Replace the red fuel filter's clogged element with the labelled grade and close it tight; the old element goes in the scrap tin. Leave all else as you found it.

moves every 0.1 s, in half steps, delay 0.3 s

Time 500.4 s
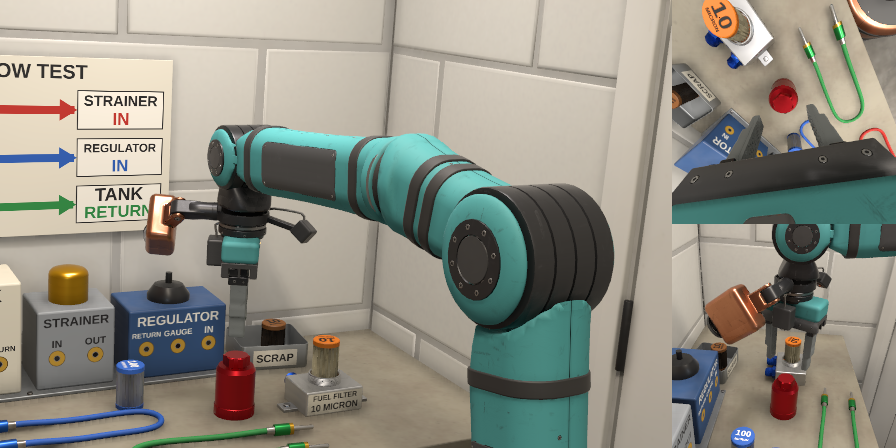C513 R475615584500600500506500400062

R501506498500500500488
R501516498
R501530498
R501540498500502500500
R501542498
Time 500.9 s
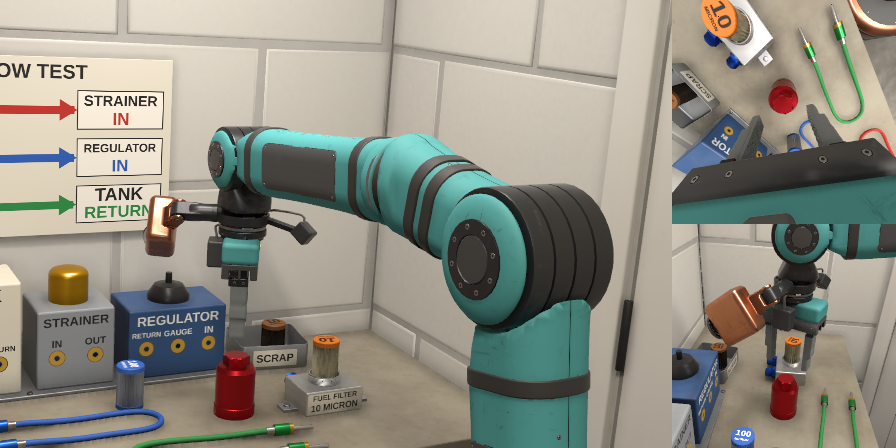C513 R475615584500600500506500400050

R501540498
R501530498
R501524498
hold
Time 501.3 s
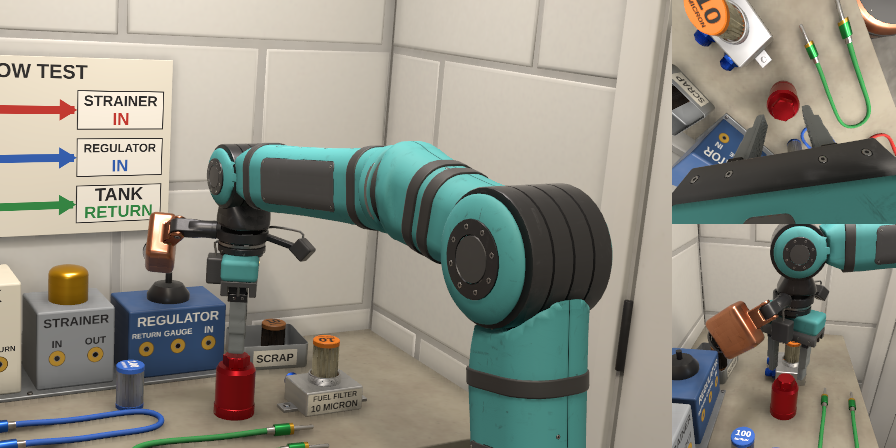C513 R475622584500600499505499400050

hold
hold
R501498498500500500465
hold
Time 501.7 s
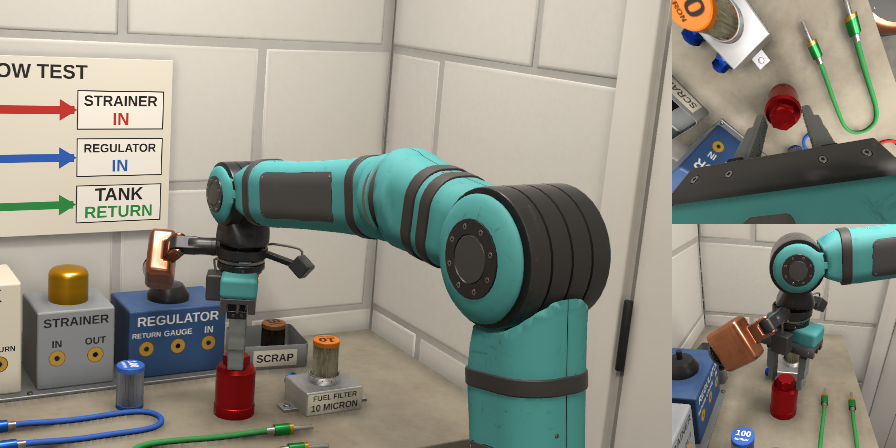C513 R475627584500600499505499400050

hold
hold
hold
hold
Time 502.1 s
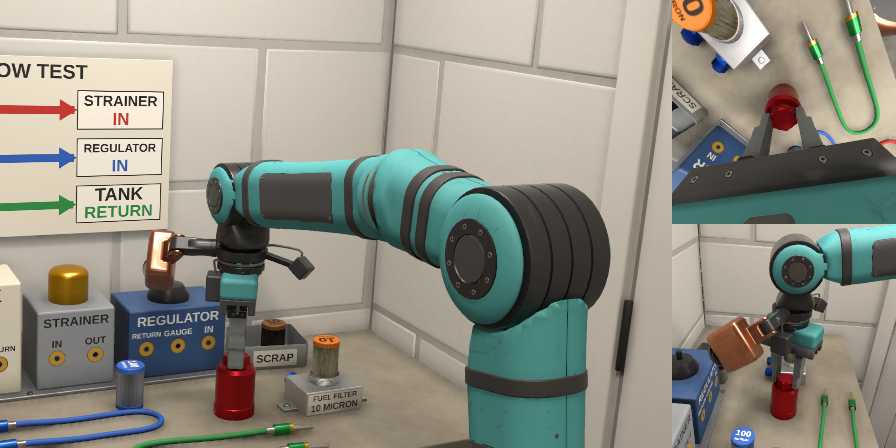C513 R475627584500600499505499400031

R501486498502498501500
R501472498502496501500
R501444498502492501500
R503420500500490500500
R513396503500484500500
R527386508500478500500
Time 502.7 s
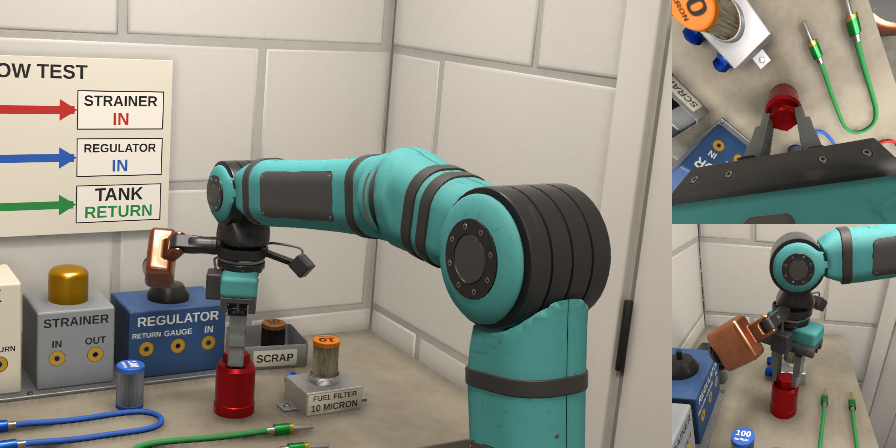C513 R475624584500600500506500400031

R552394518500472500500
R576414530500468500500
R599444540501466498500
R610468544501464498500
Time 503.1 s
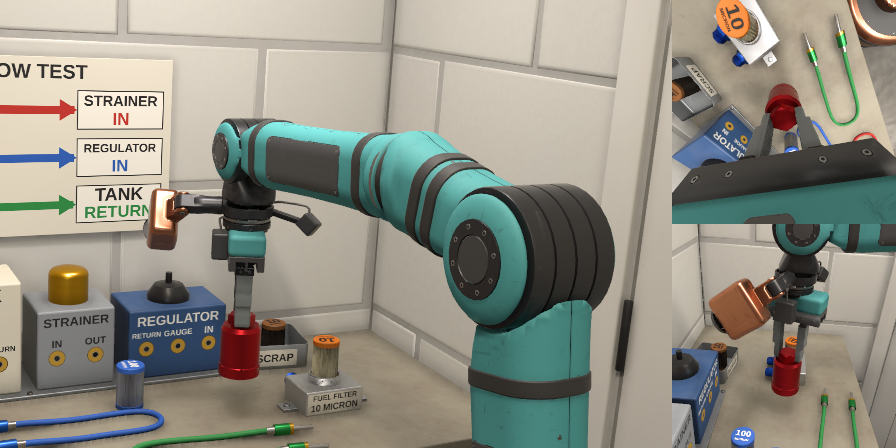C513 R478607585499600500517500401031

R606488543501468498500
R593498538498472499500
R564508525498482499500
R538512513501490498500
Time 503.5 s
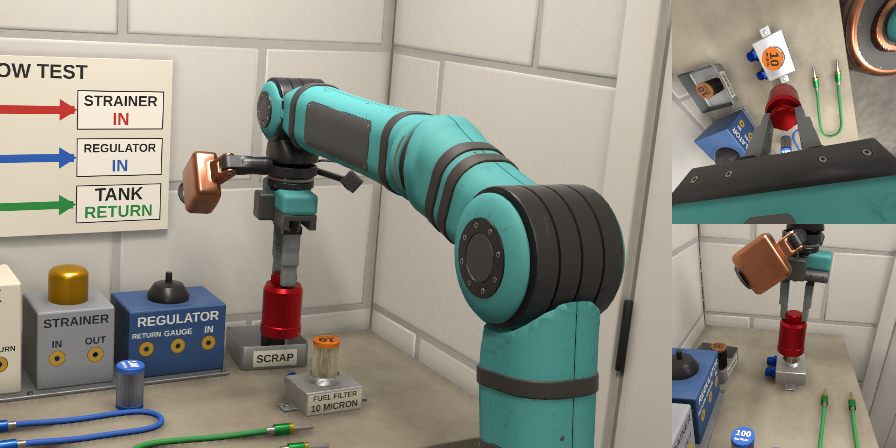C513 R494598592499600500537500407031

R518510504501496498500
hold
hold
hold
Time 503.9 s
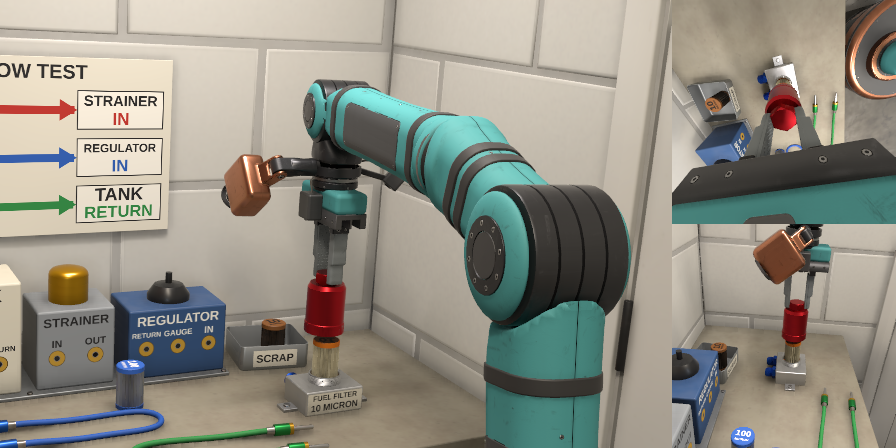C513 R505599597500600500547500412031

hold
R500506497
R500518497
R498538499
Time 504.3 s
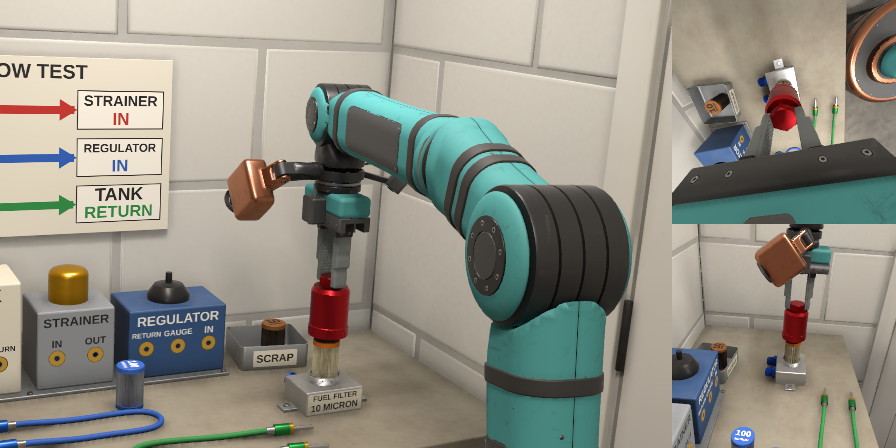C513 R506600597500600500547500412031

R500554497
R500558497
R500556497
R500542497
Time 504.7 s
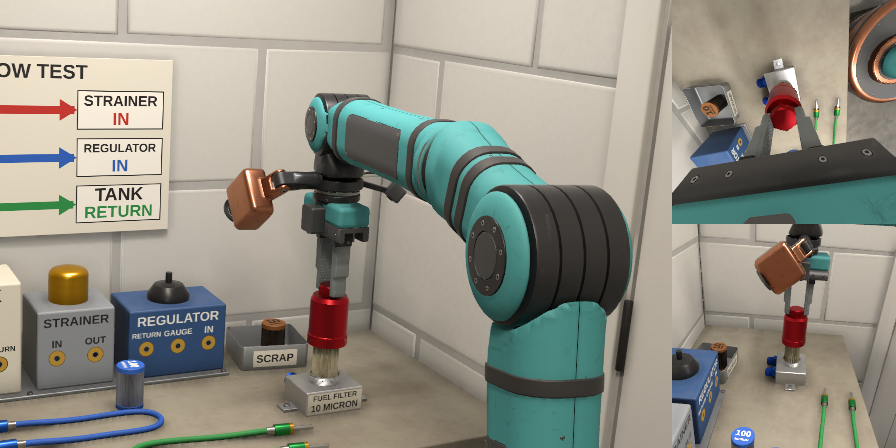C513 R505606597500600500547500412031

R500528497
R500518497
R500512497
hold
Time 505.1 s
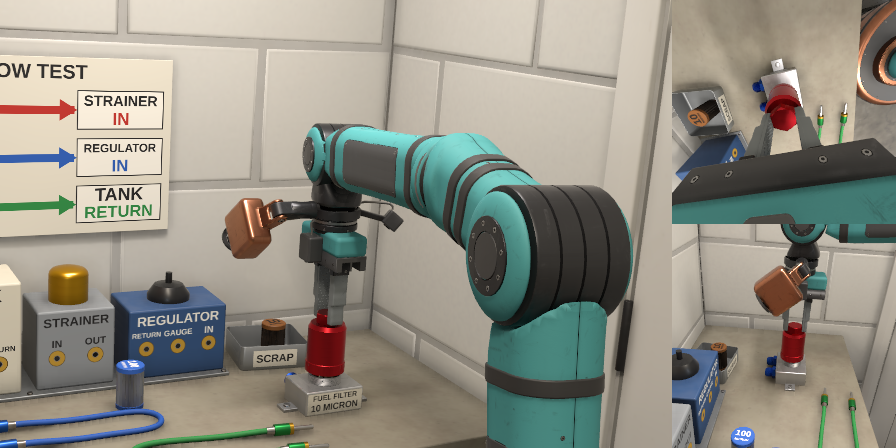C513 R505615597500600500547500412031

R500502497
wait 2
R500502497500526500500
R500502497500556500500
R500502497500592500500
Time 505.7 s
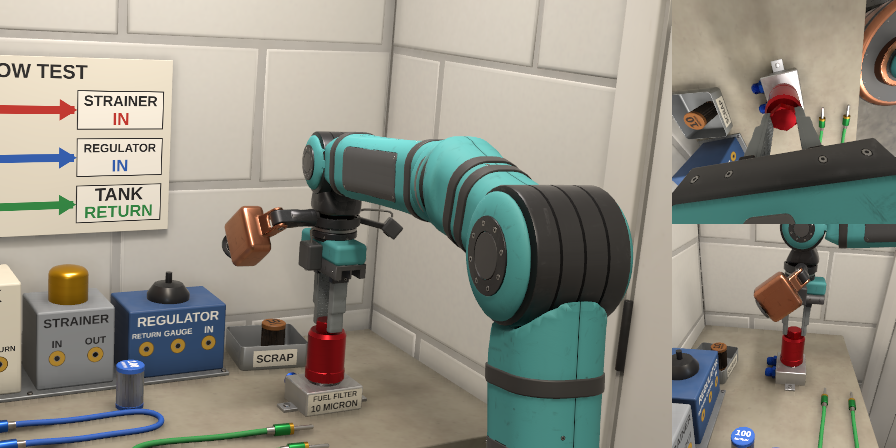C513 R505616597500600500547500412031

R500502497500614500500
R501502496500626500500
R501502496500630500500
R501502496500632500500
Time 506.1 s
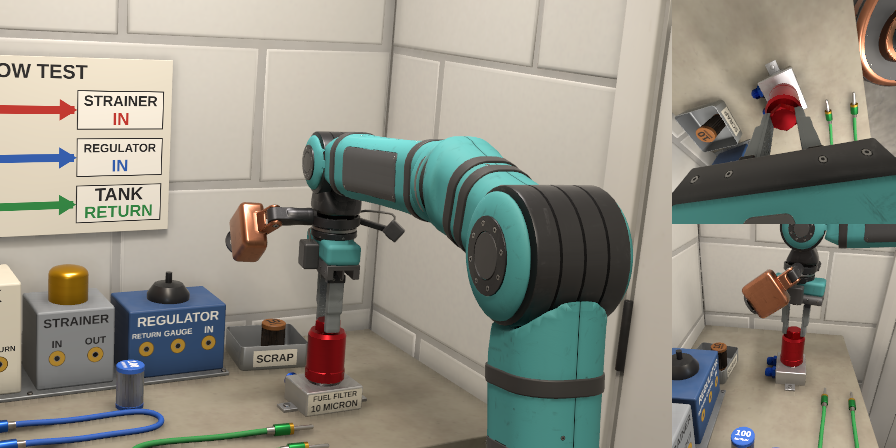C513 R505616597500600500513500401031

R501502496500632500500
R501502496500632500500
R501502496500632500500
R501502496500632500500
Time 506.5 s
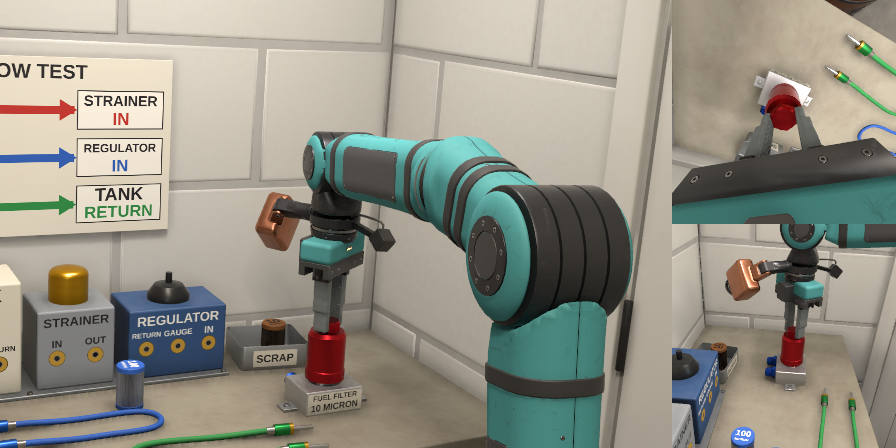C513 R505616597500600500439500421031

R499502494500632500500
R499502494500632500500
R499502494500632500500
R499502494500632500500
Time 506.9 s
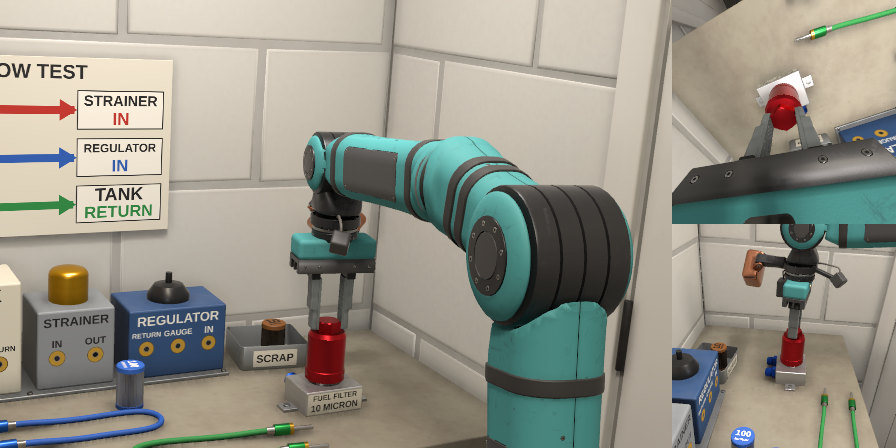C513 R506616597500600500401500488031

R499500494500632500500
R498500496500632500500
R498500496500632500500
R498500496500632500500
